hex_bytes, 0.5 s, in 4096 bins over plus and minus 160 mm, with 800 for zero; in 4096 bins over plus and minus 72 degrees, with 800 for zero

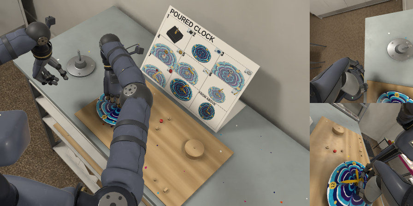R -63 1048 773, 1 100 -3, 21 -3 -98, 3, tips 18 33 106, 19 58 108, 6 45 63, -10 43 56, -22 42 51. L -277 965 805, 57 82 -8, 81 -58 -11, 32, tips 15 -23 124, 24 -70 125, 6 -70 125, -10 -41 66, -22 -39 60. Base. Camera 1112, 5 80 59, 100 -6 0

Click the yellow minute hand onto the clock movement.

8037FD857800800800FFF800800800800800800800800800800800800800800800800800800800800800A9D800800800800800800800800800800800800800800800800800800
